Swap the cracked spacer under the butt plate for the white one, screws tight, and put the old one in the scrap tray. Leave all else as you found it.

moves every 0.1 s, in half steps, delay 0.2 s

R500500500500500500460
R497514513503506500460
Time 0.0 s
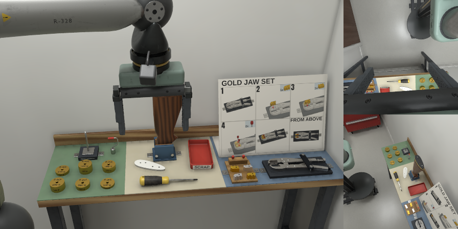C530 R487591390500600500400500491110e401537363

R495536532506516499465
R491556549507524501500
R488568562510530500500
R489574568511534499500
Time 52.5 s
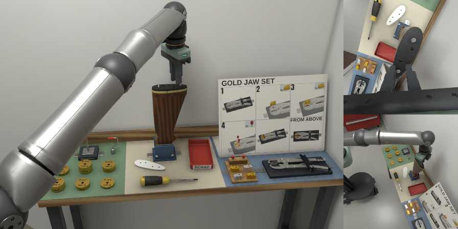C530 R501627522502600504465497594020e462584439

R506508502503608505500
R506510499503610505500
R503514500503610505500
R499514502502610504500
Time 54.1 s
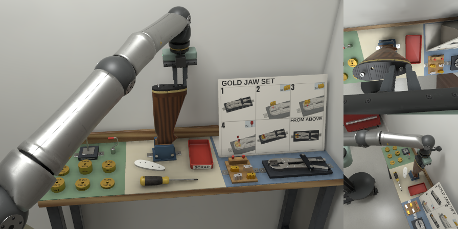C530 R504631522503600505600497509008e463584439

R500500500497388495500
R500500500497382495497
R498500499497382495500
R498500499497384495500
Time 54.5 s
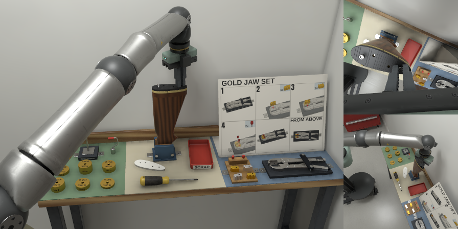C530 R504631522503600505562495578007e463585439

R498500499497384495500
R498500499495382496500
R497500497495382496500
R497500497497384495500
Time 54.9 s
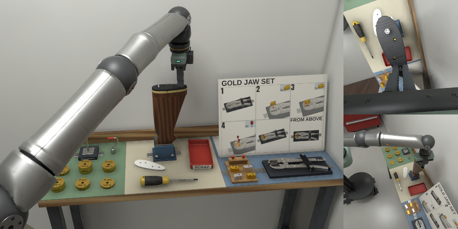C530 R504631522503600505490495599007e463585439

R497500497495382493500e508506496
R498500496494382495500
R498500496495384496500
R498500496497384495500
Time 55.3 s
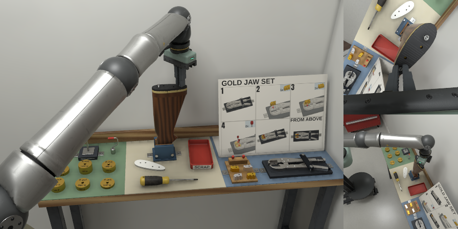C530 R504631522503600505416500554007e465586438

R498500496495384493500
R500500497494382495500
R500500497494382495500
R501500496495384493500
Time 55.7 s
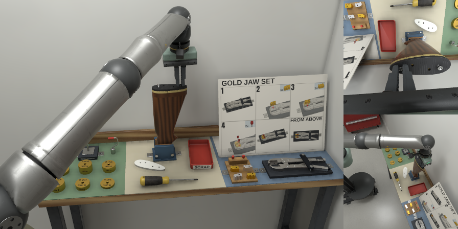C530 R504631522503600505405504469007e465587438

R501500496497382495500
R501500496497382495500
R503500497497384495500
R501500498497384495500
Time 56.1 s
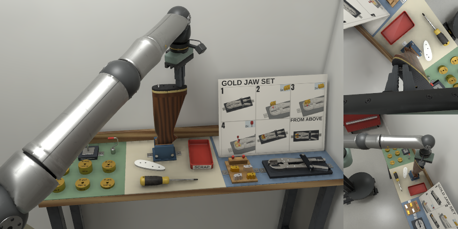C530 R504631522502600505466505406007e465587438

R501500498495384493500
R501500498497392495507
R501500498498434496500
hold
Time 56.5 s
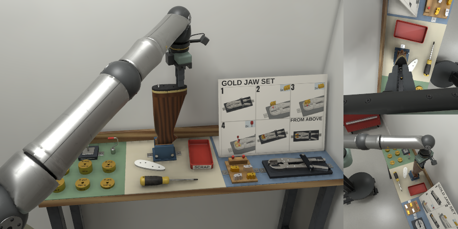C530 R504631522503600504551502414010e465588438

hold
hold
hold
R500500500503548503500e508502499
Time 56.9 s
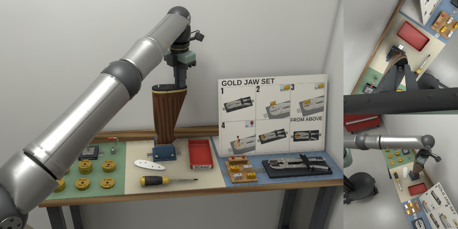C530 R504631522503600504566501425014e466587438

R500500500503598505500
R500502500503614505500
R499500502503616505500
R500500500503616505500
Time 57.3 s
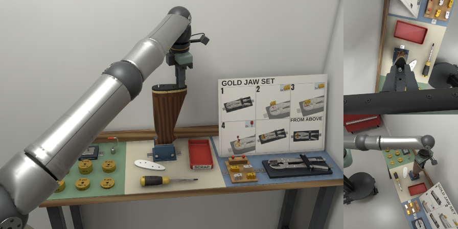C530 R504631522503600505514504401014e466587437

R500500500503618505500
R500500500503618505500
R500500500502618507500
R500500500502616507500
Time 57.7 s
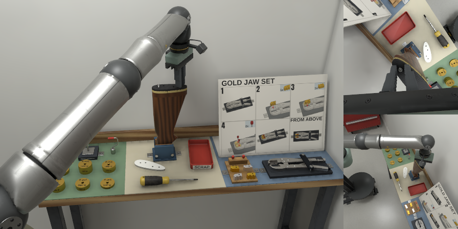C530 R504631522503600505431506428014e465586438

R498502499503616505500e506494499
R498500499503616505500
R501500498503616505500
R500500500503618505500
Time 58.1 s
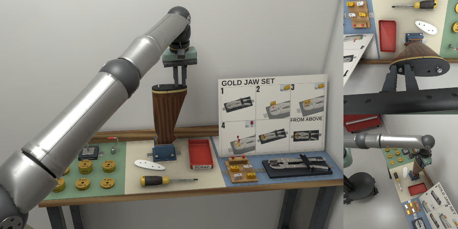C530 R504631522503600505400502507014e465586438

R500500500503618505500
R500500500503618505500
R499500502503616505500
R500500500503616505500
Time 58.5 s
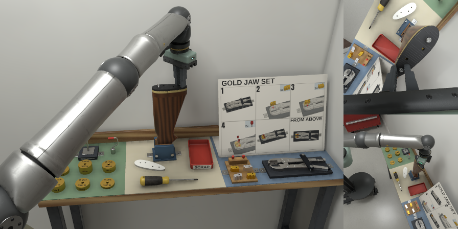C530 R504631522503600505444498583014e464585438

R500500500503618505500e503502500
R500500500503618505500
R501500498503616505500
R500500500503616505500
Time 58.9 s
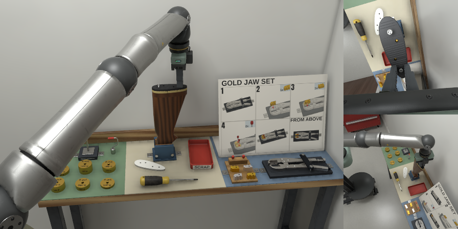C530 R504631522503600504529495595014e464585438

R500500500503618505500
R500500500503618505500
R499500502503608505492
R502500501503566503500
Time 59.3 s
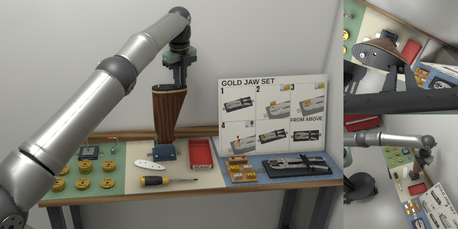C530 R504631522503600504593496537014e462585439

R501502498500514500500
R500502500498454499500
R500502500498406496500
R500502500497386495497
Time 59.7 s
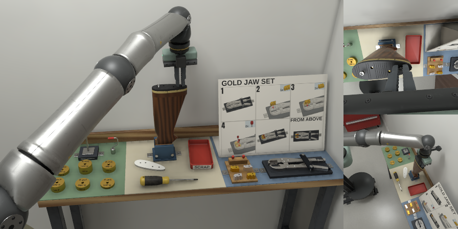C530 R504631522502600505597497523008e462585439

R498502499495382493504
R498500499497382495500
R498502499497382495500
R498502499497382495500
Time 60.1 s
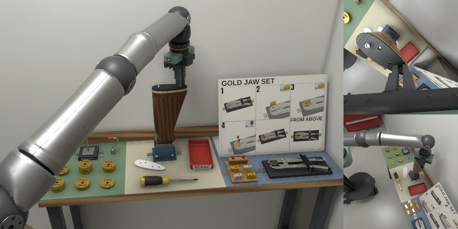C530 R504631522503600505544494589008e463584439

R498502499495382496500e507512501
R498502499494382495500
R498502499495382493500
R500502497497382495500
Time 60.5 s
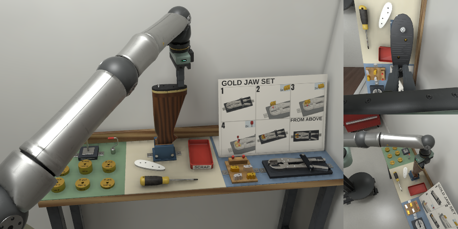C530 R504631522503600505458497591008e464585438

R500502497495382496500
R500502497494384495500
R500502497495382493500
R500502497497382495500
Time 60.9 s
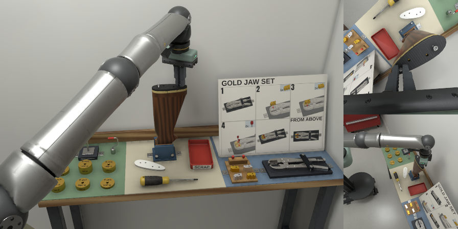C530 R504631522503600505401502513007e464586438

R500502497495382493500
R500502497495382493500e506510502
R500502497495382493500
R500502497497382495500
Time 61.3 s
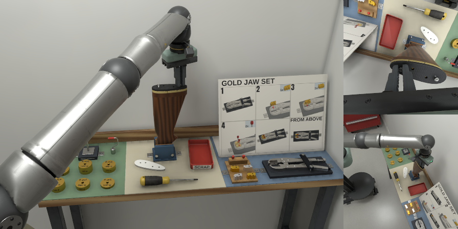C530 R504631522503600505421505439007e465586438

R500502497495384496500
R500502497494384495500
R500502497495382493500
R500502497497382495500
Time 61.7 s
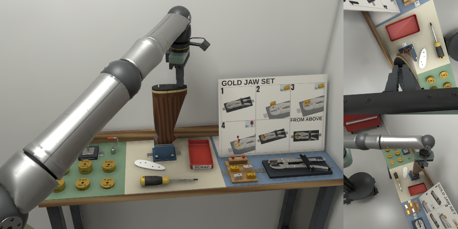C530 R504631522503600505498505400007e465587438

R501502498497392495510
R501502498497434497507
hold
R499500502500498500500
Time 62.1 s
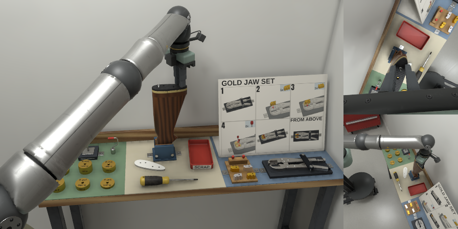C530 R504631522503600504565502424014e466588438

R498500499
hold
hold
hold
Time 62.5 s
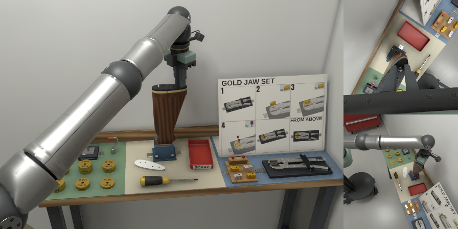C530 R504631522503600504566502425014e466587438

hold
R500500500502548501500
R500500500502596504500
R500500500503614505500e502504501
R499502502503616505500
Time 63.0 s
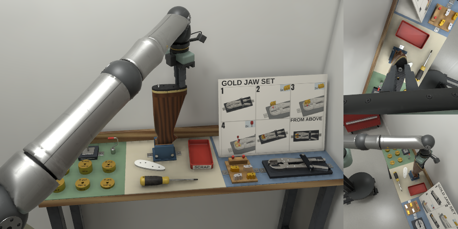C530 R504631522503600504535503407014e466587438

R501500498503618505500
R500500500503618505500
R500500500503616505500
R500500500503616505500
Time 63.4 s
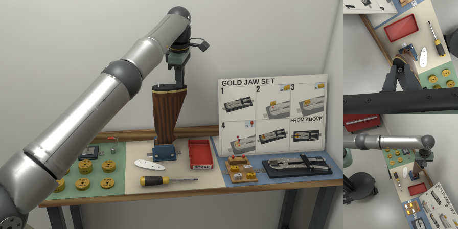C530 R504631522503600505449505414014e466587438

R500500500503616505500
R500500500503618505500
R500500500503618505500
R500500500503618505500
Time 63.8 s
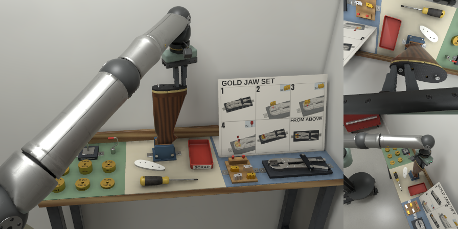C530 R504631522503600505401504486014e465586438

R500500500502618507500e500506500
R500500500503616505500
R501502498503616505500
R498500499503618505500
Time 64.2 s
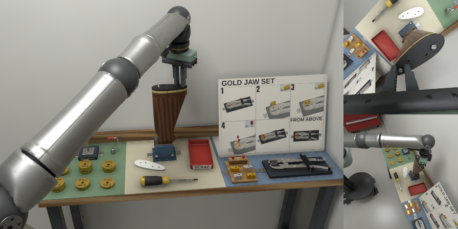C530 R504631522503600504427499568014e465585438

R499500502503618505500
R500500500503616505500
R500500500503616505500
R500500500503618505500
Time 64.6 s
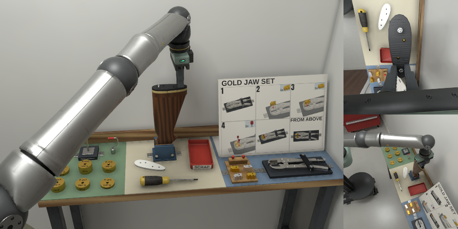C530 R504631522503600504507496600014e463585439

R500500500503616505500
R500500500503616505500
R500500500503616505500e501500498
R502500501505610504492
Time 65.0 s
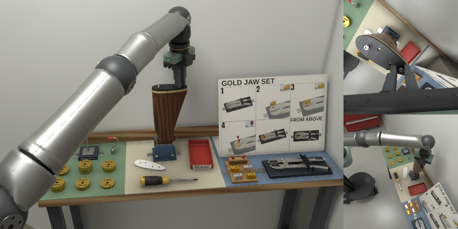C530 R504631522502600504582496557014e462584439

R503502500503568503500
R498500499500514500500
R500500500497452497500
R500500500495406496497
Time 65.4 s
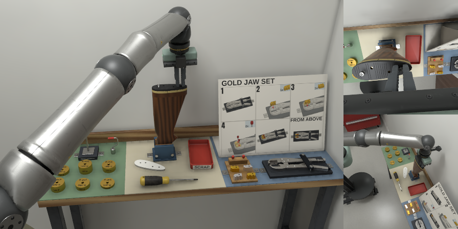C530 R504631522503600505599497510008e463584438

R500500500497388495500
R498500499497384495500
R498500499497382495500
R498500499497382495500
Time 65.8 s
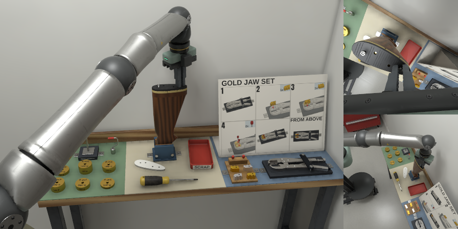C530 R504631522503600504563495578008e463584439

R498500499497384495500
R498500499495382496500
R498500499495382496500
R498500499497384495500e508506499
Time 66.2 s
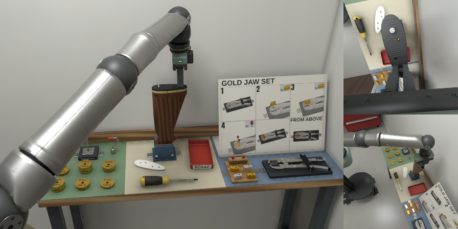C530 R504631522503600505478496598008e463585438

R500500497497384495500
R500500497497382495500
R500500497495382493500
R500500497495382493500
